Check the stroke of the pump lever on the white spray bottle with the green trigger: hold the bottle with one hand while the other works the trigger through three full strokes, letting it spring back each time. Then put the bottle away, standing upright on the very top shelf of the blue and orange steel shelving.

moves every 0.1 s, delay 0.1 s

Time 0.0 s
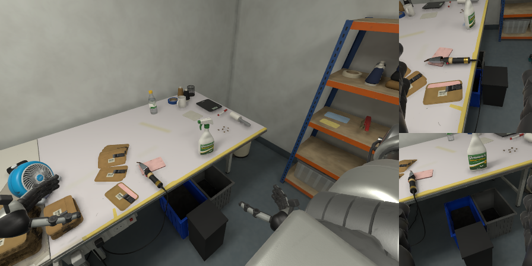C537 R553644341461521589592508538126t500425645i523574647m500574647r477574647e620571324 L392625330559528576573520435126t500576645i523426647m500426647r477426647e408638224 E461536

hold
B500498501
B500493502
B500485504
B500478505
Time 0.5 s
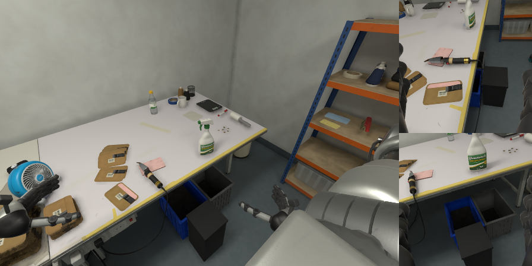C537 R553644341461521590592508538126t500425645i523574647m500574647r477574647e620571324 L392625331559528576573520435126t500576645i523426647m500426647r477426647e408638224 E461536

B500471507
B500464509
B499458511
B498452512
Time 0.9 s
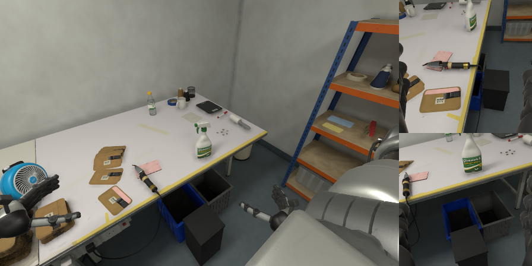C537 R553644341461522589592508538126t500425645i523574647m500574647r477574647e619571322 L392625330559528576573520435126t500576645i523426647m500426647r477426647e407638223 E461536

B499447514
B498443515
B496440516
B496436516
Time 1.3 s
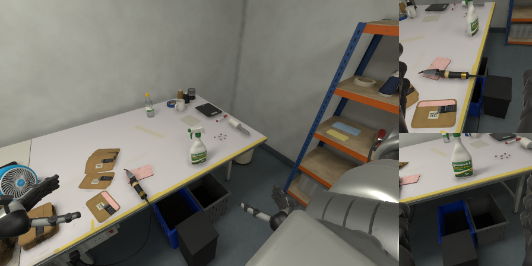C537 R553644341461522589592508538126t500425645i523574647m500574647r477574647e618571321 L392625330559528576573520435126t500576645i523426647m500426647r477426647e406638223 E461536

B495434517
B494432518
B493431518
B491431518
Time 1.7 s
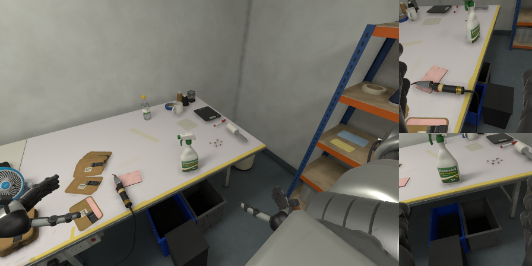C537 R553644341461522589592508538126t500425645i523574647m500574647r477574647e618571321 L392625330559528576573520435126t500576645i523426647m500426647r477426647e405638223 E461536

B491432518
B491433517
B489436516
B489439516
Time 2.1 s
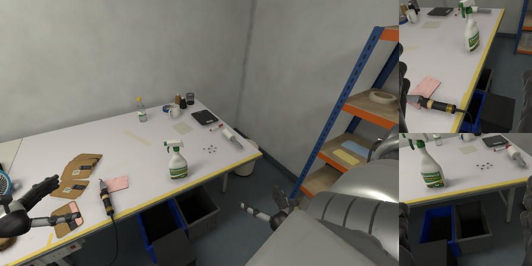C537 R553644341461522589592508538126t500425645i523574647m500574647r477574647e617571321 L391625330559528576573520435126t500576645i523426647m500426647r477426647e405638223 E461536

B489443515
B489447514
B490452513
B490458511
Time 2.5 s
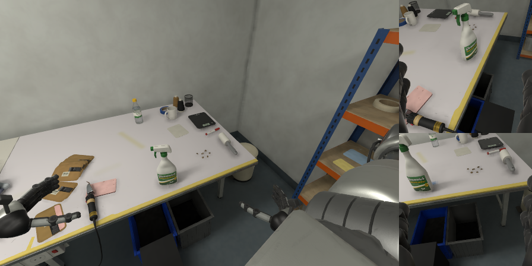C537 R552644341461521589592508538126t500425645i523574647m500574647r477574647e618571322 L391625330559528576573520435126t500576645i523426647m500426647r477426647e405638223 E461536

B492464510
B493470508
B494477506
B496483504
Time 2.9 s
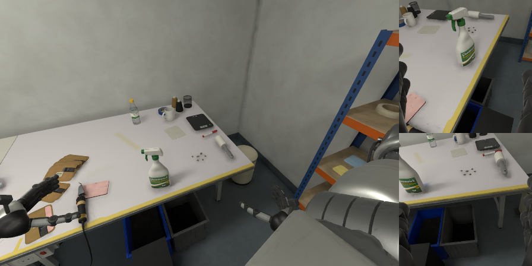C537 R553644341461522589592508538126t500425645i523574647m500574647r477574647e619571323 L391625330559528576573520435126t500576645i523426647m500426647r477426647e407638223 E461536

B497490503
hold
hold
hold
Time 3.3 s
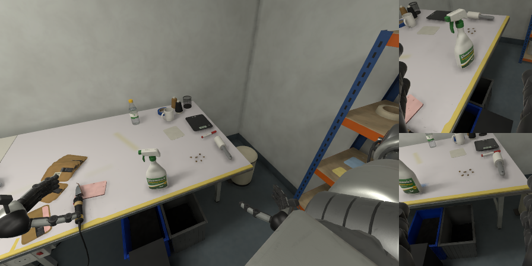C537 R552644341461522589592508538126t500425645i523574647m500574647r477574647e620571324 L391625330559528576573520435126t500576645i523426647m500426647r477426647e408638224 E461536

hold
hold
hold
Li500497499r500497499
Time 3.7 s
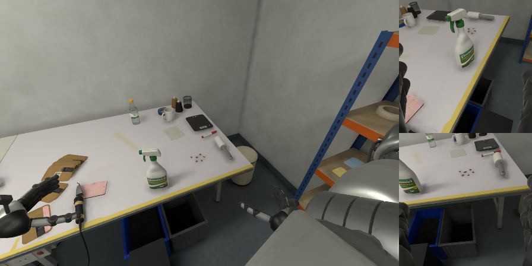C537 R553644341461522589592508538126t500425645i523574647m500574647r477574647e620571324 L391625330559528576573520435126t500576645i523426647m500426647r477426647e408638224 E461536

Li500489495r500489495
Li500480489r500480489
Li500481489r500481489
Li500484489r500484489
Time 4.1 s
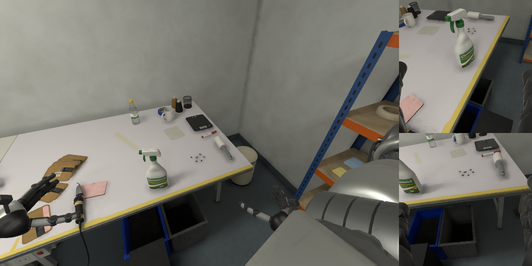C537 R553644341461522589592508538126t500425645i523574647m500574647r477574647e620571324 L392625330559528576573520435126t500576645i523412640m500426647r477412640e408638224 E461536

Li500489491r500489491
hold
hold
R491502507500496499500t500501500i500499500m500499500r500499500 L504500505499498499500
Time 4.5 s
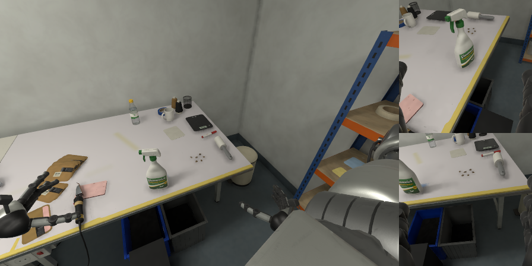C537 R553644341461522589592508538126t500425645i523574647m500574647r477574647e620571324 L392625330559528576573520435126t500576645i523398630m500426647r477398630e408638224 E461536

R481505515499492498500t500502500i500498500m500498500r500498500 L509500511497496497500t500499500m500501500
R472508522498488497500t500504502i500498501m500498501r500498501 L514500517496495496500t500496501i500501501m500507502r500501501
R465510527498485495500t500501500i500499500m500499500r500499500 L518500521495494495500t500498500i500500501m500502500r500500501
R462511529498484495500t500504501i500498500m500498500r500498500 L519500522494493495500t500497501m500505502
